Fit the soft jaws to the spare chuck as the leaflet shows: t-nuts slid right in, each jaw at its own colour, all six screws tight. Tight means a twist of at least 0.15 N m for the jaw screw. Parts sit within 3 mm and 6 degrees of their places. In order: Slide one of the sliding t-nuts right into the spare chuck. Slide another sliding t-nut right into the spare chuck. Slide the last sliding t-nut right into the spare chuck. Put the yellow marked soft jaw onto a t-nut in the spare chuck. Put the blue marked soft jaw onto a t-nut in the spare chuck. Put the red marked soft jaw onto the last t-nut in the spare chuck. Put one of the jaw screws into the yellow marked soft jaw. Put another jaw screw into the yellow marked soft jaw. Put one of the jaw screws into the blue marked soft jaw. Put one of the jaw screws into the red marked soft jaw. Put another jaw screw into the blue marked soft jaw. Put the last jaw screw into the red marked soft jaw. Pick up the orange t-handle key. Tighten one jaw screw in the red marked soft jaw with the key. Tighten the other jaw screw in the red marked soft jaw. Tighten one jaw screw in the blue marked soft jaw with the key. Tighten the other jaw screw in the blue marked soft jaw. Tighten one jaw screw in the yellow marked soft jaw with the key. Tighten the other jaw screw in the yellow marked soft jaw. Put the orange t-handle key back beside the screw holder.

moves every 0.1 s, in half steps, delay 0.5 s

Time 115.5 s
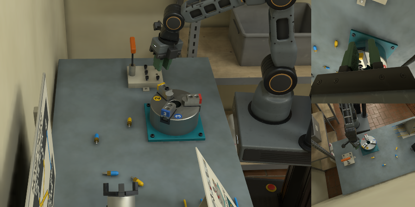C538 R514755621484599500585514551022e601674616

R500560527499512490500
R500540513
R499518504501502497500
hold
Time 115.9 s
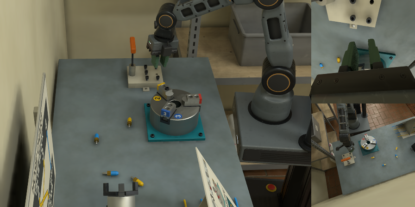C538 R512766638494600500594506534022e587678621

hold
R500510500
R501520502
R501522502
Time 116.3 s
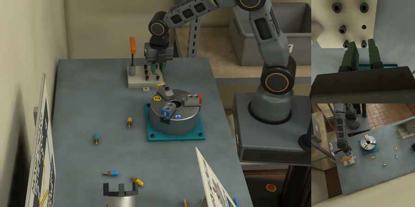C538 R512776643500600499596500527022e581681624

R500514500
R500506500
hold
R500500500500500500477
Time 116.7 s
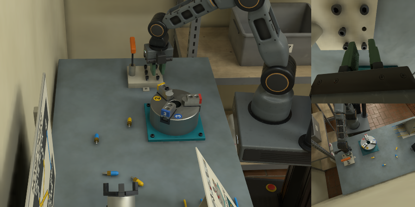C538 R512777643501600500596499527022e580681624

hold
hold
hold
hold
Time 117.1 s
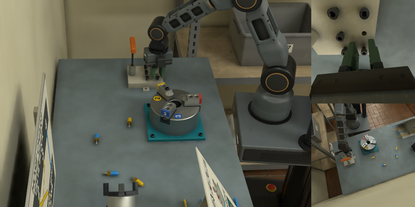C538 R512781643501600499596499527022e579682625

hold
hold
hold
R500494500
R500484500
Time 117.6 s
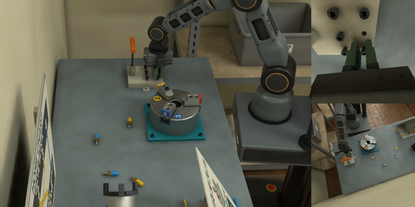C538 R512781643501600499596499527012e579682625

R500474500
R502468499501500502500
R501456491501494504500
R500448481500486506500
R500456473501482508500
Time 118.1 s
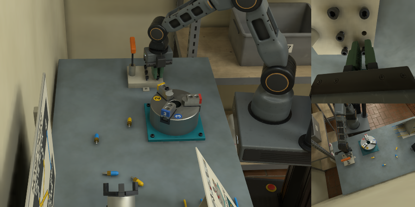C538 R512780643501600499596499527010e579682625

R500470466503484510500
R499476458504482511500
R501474449504478511500
R501470443503474510500
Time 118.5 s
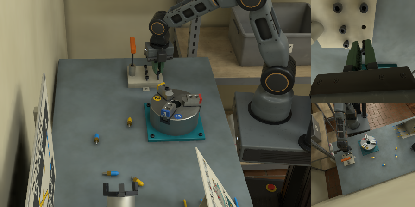C538 R512773643499600500596501529010e583680623

R503468442502474506500
R503474451501476502500
R503478457500480500500
R503474451499476498500
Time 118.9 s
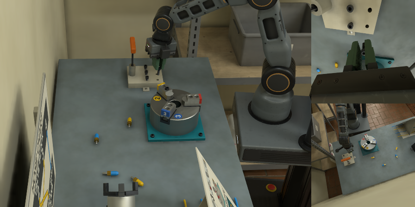C538 R512765634491600501590508543010e592676619

R504468440501472496500
R505470442501474491500
R505476450501476489500
R505480456500480487500
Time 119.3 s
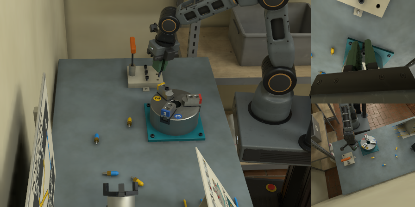C538 R512759623487599501580510559010e597675616

R504484461500482487500
R502500468501484489500
R503514476499484492500
R502514487
